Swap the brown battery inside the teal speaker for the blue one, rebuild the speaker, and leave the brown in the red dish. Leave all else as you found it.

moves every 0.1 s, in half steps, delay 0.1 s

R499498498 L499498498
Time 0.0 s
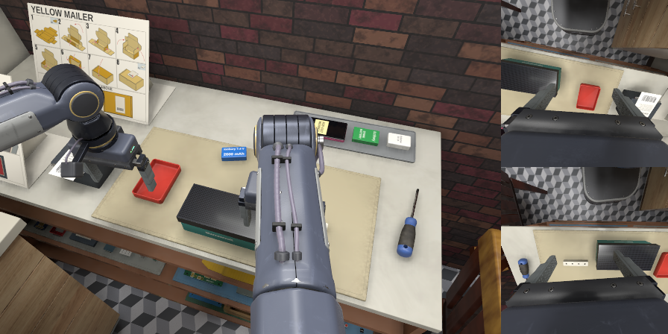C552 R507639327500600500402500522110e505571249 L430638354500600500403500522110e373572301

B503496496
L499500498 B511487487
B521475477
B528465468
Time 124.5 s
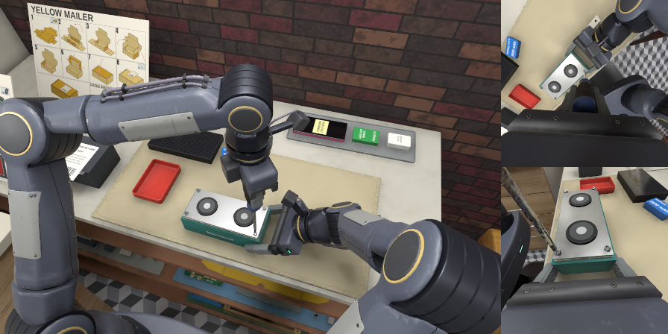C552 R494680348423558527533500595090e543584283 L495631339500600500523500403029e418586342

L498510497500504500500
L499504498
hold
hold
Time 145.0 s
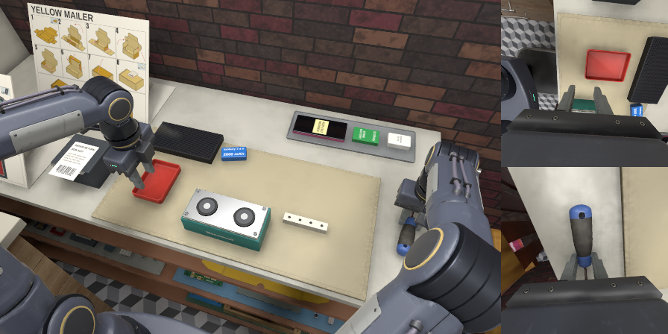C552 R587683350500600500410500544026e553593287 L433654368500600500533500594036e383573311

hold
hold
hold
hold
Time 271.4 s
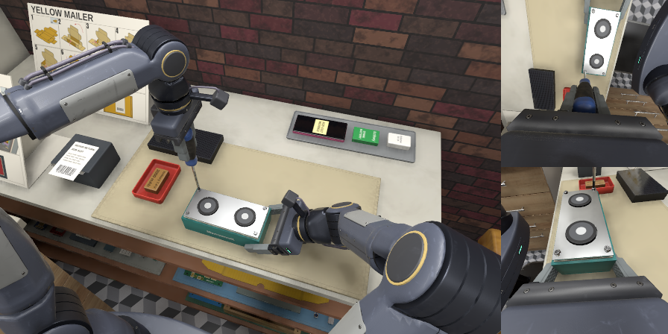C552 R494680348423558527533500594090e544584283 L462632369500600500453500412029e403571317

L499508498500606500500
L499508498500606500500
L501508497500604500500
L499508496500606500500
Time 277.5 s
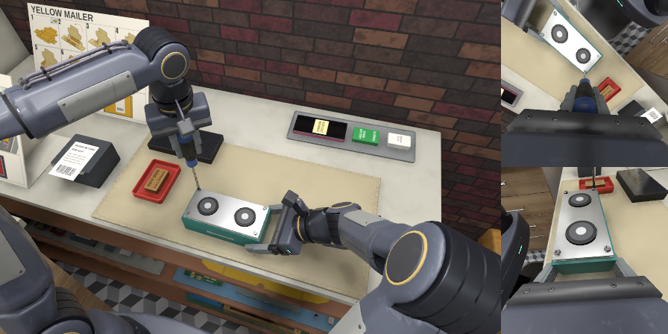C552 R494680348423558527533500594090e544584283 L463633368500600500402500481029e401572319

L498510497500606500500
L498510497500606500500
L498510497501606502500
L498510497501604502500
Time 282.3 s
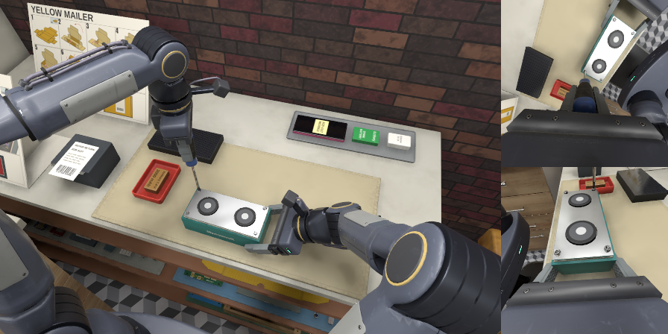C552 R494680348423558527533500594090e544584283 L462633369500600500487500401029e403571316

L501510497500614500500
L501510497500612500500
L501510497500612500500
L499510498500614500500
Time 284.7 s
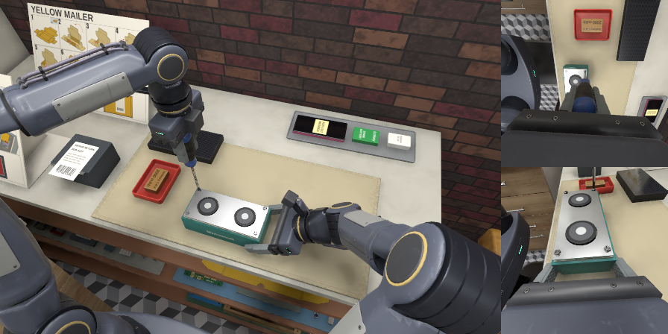C552 R494680348423558527533500594090e544584283 L462631368500600500539500592029e397575324

L553482471
L565492465
L567496463500500500500
L567496463
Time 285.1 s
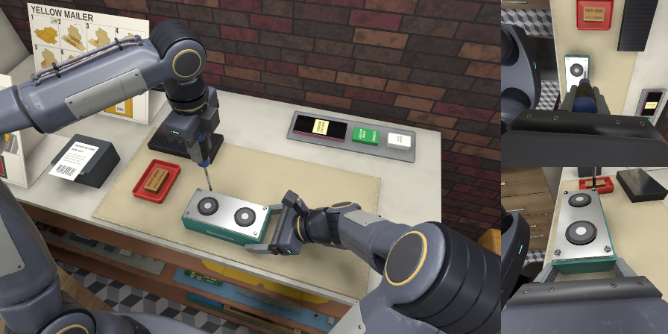C552 R494680348423558527533500594090e544584283 L474628362500600500539500592029e405576327

L568498465
L570498464
L565498465
L556498469
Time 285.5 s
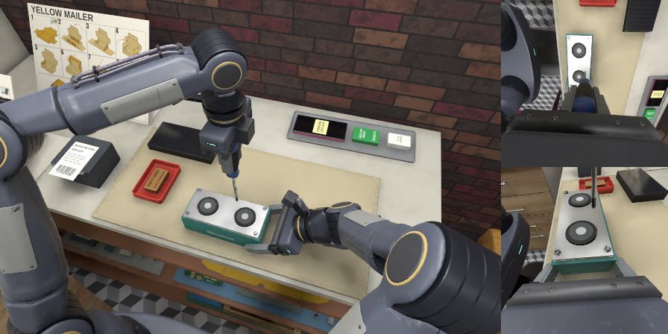C552 R494680348423558527533500594090e544584283 L488628355500600500539500592029e414577329

L542498476
L521498488
hold
hold
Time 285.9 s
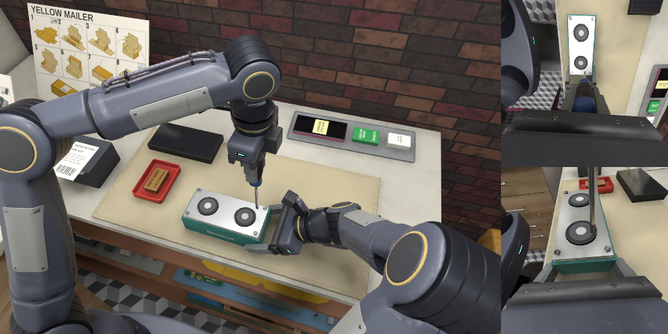C552 R494680348423558527533500594090e544584283 L497628350500600500539500592029e422579330

hold
hold
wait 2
L504502502500514500500
L510506508500526500500
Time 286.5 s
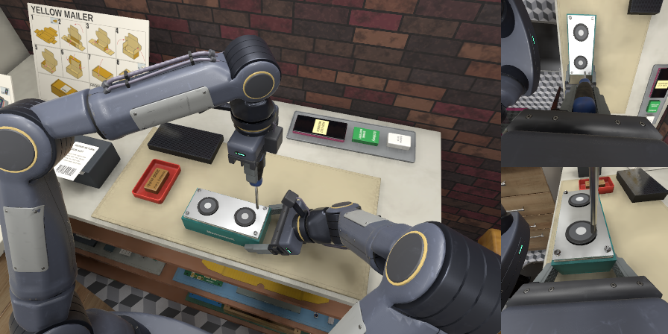C552 R494680348423558527533500594090e544584283 L497628350500600500540500592029e422579330

L512508511500534500500
L511508509500536500500
L508510509500532500500
L507512507500524500500
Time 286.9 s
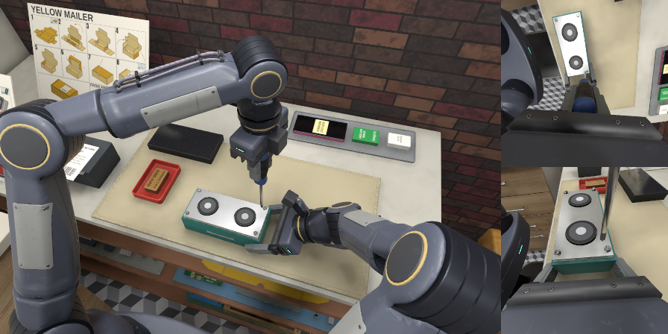C552 R494680348423558527533500594090e544584283 L500629353500600500560500580029e425581333

L505514504
L500516500502504499500
L496510498
L497510499500498500500
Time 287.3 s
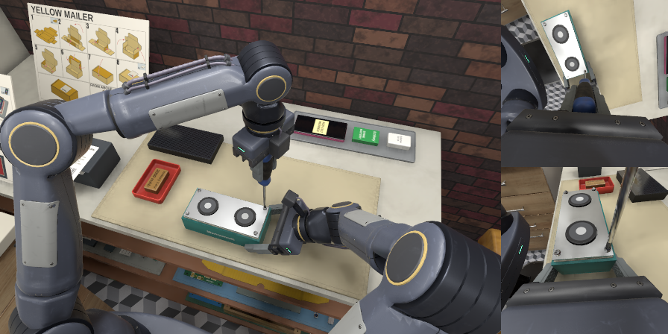C552 R494680348423558527533500594090e544584283 L501632354500600500569500572029e425582334

hold
hold
L497510499500544500500
L497508499500590500500
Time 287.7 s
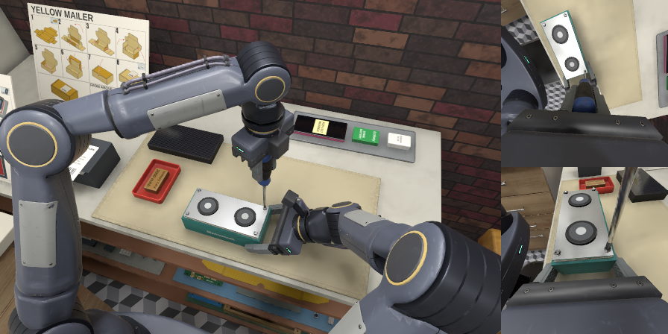C552 R494680348423558527533500594090e544584283 L501632354500600500572500569029e425582335

L498508501500606500500
L498508501500610500500
L498508501500612500500e496522529
L498508501500610500500
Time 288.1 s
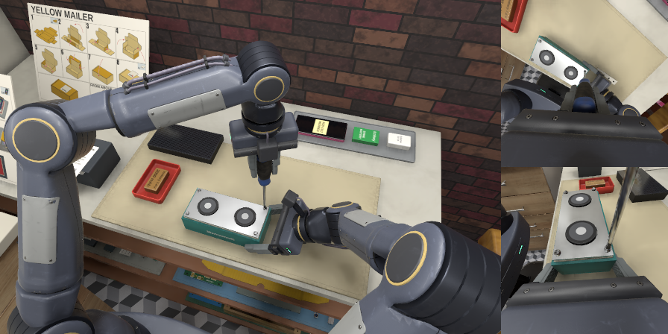C552 R494680348423558527533500594090e544584283 L501632354500600500600500496029e425586339

L498508501500610500500
L498508501500610500500
L498508501500610500500
L498508501500600500500
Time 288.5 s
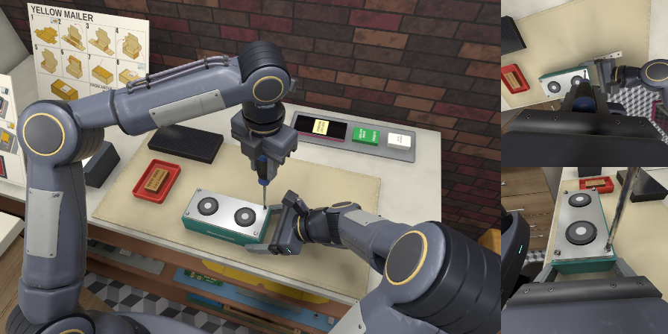C552 R494680348423558527533500594090e544584283 L501632354499600500571500430029e425589343

L498508501500566500500
hold
hold
hold
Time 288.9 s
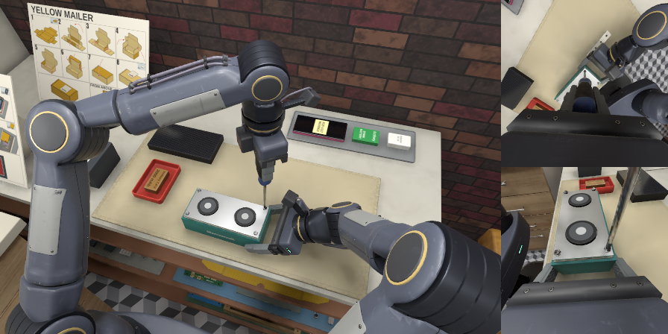C552 R494680348423558527533500594090e544584283 L501632354500600500530500405029e425591345

L497500499
L497492499502492499500
L499492498502454499500
L498494497502412499500
L497496495500394500500e500488486
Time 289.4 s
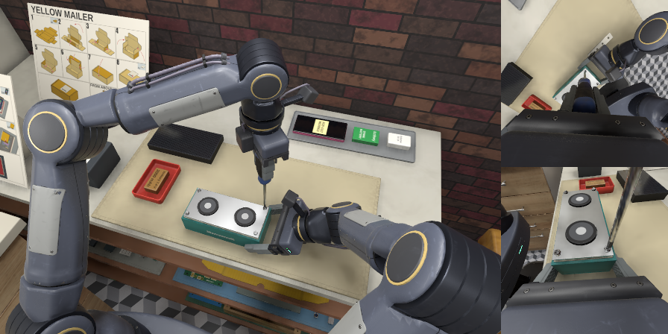C552 R494680348423558527533500594090e544584283 L501632355500600500544500410029e425590344

L498496497500392500500
L499498498500388500500
L498498497500390500500
L498498497500392500500
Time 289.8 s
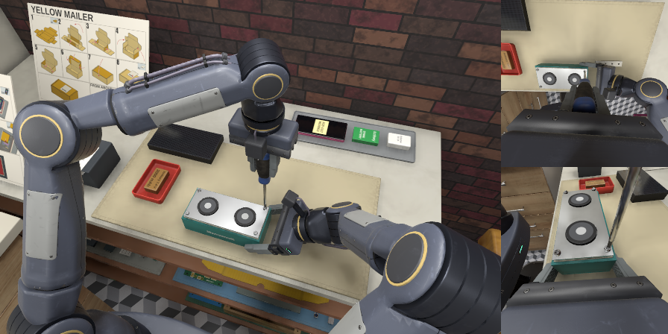C552 R494680348423558527533500594090e544584283 L501631354500600500598500481029e425585339

L499498498500388500500
L501498497500390500500
L501498497500390500500
L499498498500392500500
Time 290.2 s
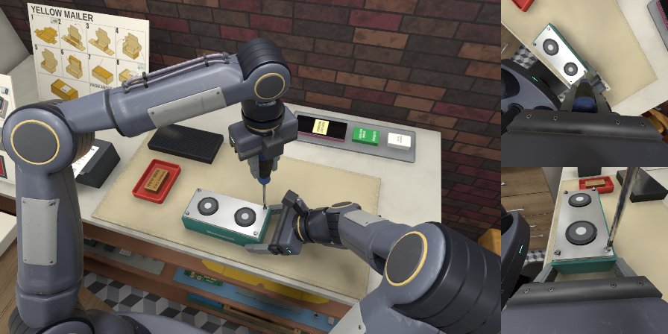C552 R494680348423558527533500594090e544584283 L501631354500600500585500552029e426583335

L499498498500388500500
L499498498500390500500e504492488
L499498498500392500500
L499500498500388500500
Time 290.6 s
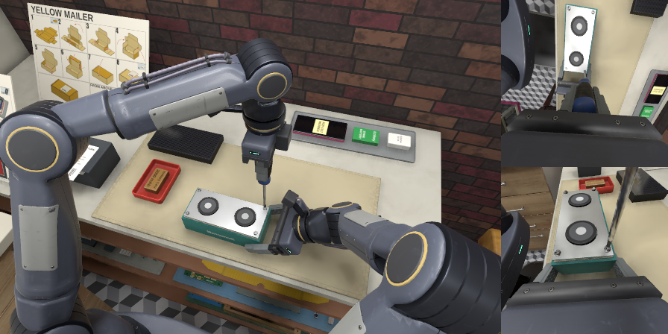C552 R494680348423558527533500594090e544584283 L501631354500600499520501598029e427580331

L499500498500390500500
L498498501500392500500
L498496501500390500500
L497498499500392500500
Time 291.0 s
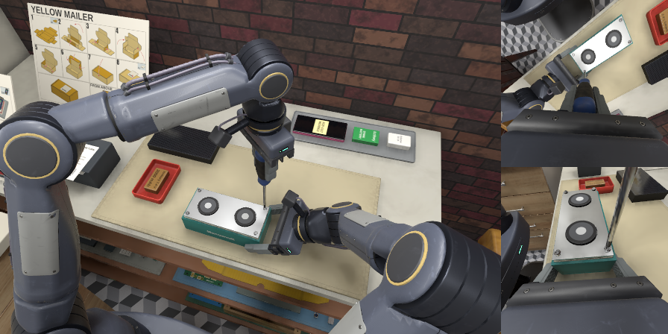C552 R494680348423558527533500594090e544584283 L502631354500600499439500579029e428578327

L499498498500388500500
L499498498500388500500
L497498499500392500500
L496498501500390500500
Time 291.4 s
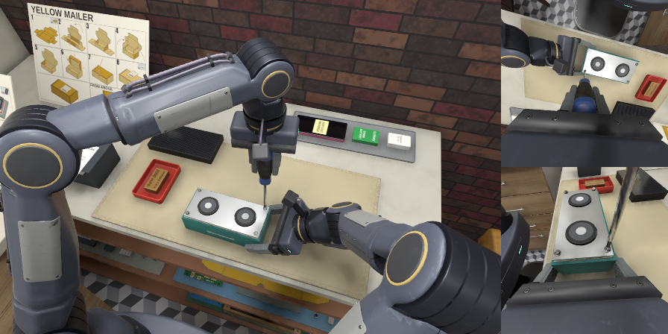C552 R494680348423558527534500594090e544584283 L502631354500600499400500499029e430576322

L496500501500388500500
L497500499500390500500
L497498499501390502500e508498487
L496498498501392502500
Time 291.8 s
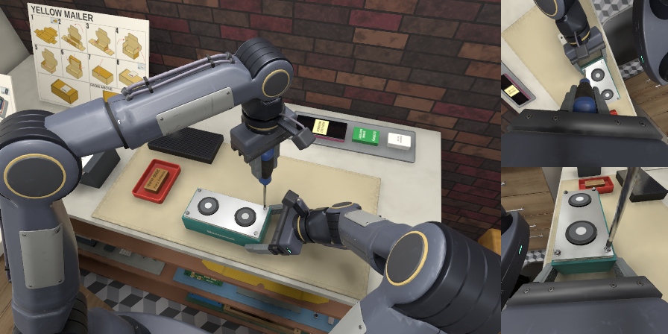C552 R495680348423558527534500594090e544584283 L501631355500600499427500431029e432575319

L496498498502390499500
L496498498502388499500
L496500498500398500500
L499506498500438500500
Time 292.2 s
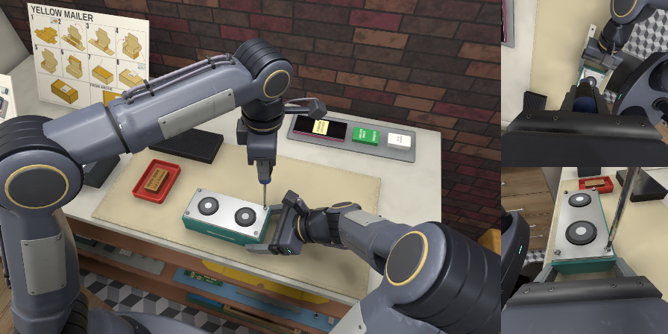C552 R495680348423558527534500594090e544584283 L501631355500600500502500400029e433574315

L499512498500478500500
L497510499500496500500
hold
L497508499
